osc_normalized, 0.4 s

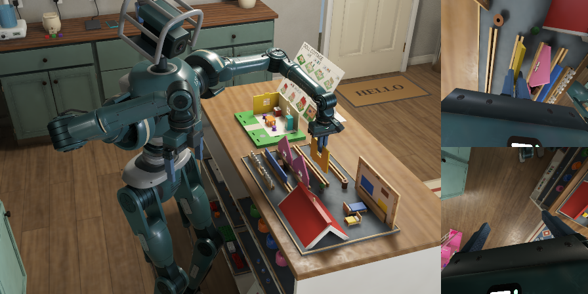R 365 -321 459, 0 0 -100, 0 100 0, 110. L 462 402 150, 1 0 -100, -61 -79 0, 5. Base. Camera 1066 -1164 1213, -48 69 -54, 83 56 -2

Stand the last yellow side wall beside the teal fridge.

[0.000, 0.000, 0.000, 0.000, 0.000, 0.000, -1.00, -0.289, 0.252, 0.175, 0.001, 0.002, 0.406, 0.99, 0.000, 0.000, 0.000]
